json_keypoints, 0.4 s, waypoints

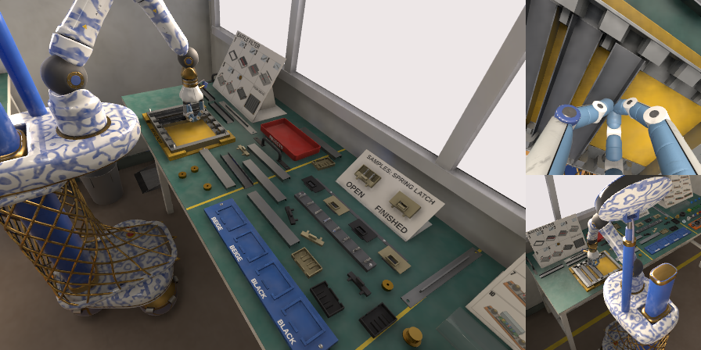R 446 58 36, -2 2 -100, 0 -100 -2, 0, tips 0 -8 146, 5 4 146, -5 4 146. Base. Camera 89 -990 677, 43 62 -66, 85 -53 6
{"arm": {"points": [447.8, 55.7, 156.1, 445.8, 68.4, 36.4, 445.9, 48.4, 35.9], "thumb": [0.0, -7.8, 145.6], "index": [5.4, 4.0, 145.6], "middle": [-5.1, 4.0, 145.7]}, "base": [0.0, 0.0, 0.000]}

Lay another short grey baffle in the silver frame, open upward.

{"arm": {"points": [447.8, 55.8, 142.6, 446.0, 76.1, 23.0, 446.1, 41.1, 22.2], "thumb": [0.0, 9.3, 135.3], "index": [-15.4, -9.1, 129.5], "middle": [15.6, -9.4, 129.1]}}
